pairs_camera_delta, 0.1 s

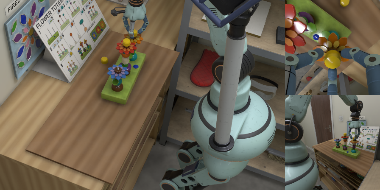R -38 -270 1820, -7 67 74, 21 -72 67, 38, tips 0 -27 146, 23 13 147, -23 13 146. Base. Camera 1378, 8 -67 -74

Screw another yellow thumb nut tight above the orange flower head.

position x=+0 y=+0 z=+0 rotation rx=+2.0 ry=-19.8 rz=-22.2 grip=+1 thumb thumb_x=+0 thumb_y=+0 thumb_z=+0 index index_x=+0 index_y=+0 index_z=+0 middle middle_x=+0 middle_y=+0 middle_z=+0 | base forward=+0 left=+0 turn_left=+0.0
